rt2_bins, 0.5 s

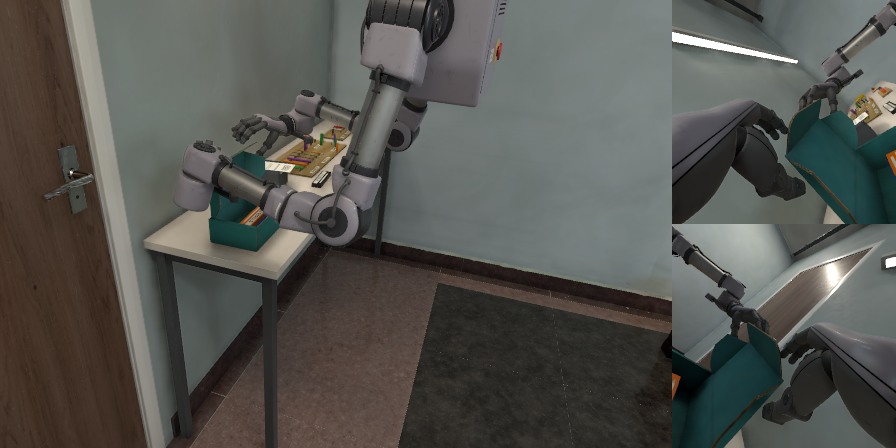R 538 -85 204, 36 70 -61, 9 63 77, 70, tips 15 4 124, 24 89 125, 5 89 125, -15 90 122, -37 88 109. L 518 123 203, 49 -62 -61, -21 60 -77, 70, tips 15 -4 124, 24 -89 126, 5 -90 125, -15 -90 122, -37 -89 109. Base. Camera -170 1006 624, 32 -83 -45, -92 -39 5

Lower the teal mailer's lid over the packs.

0 111 145 117 129 113 128 69 128 129 128 128 128 128 128 128 128 128 128 128 128 128 128 114 108 117 130 113 128 69 128 128 128 128 128 128 128 128 128 128 128 128 128 128 128 128 128 128
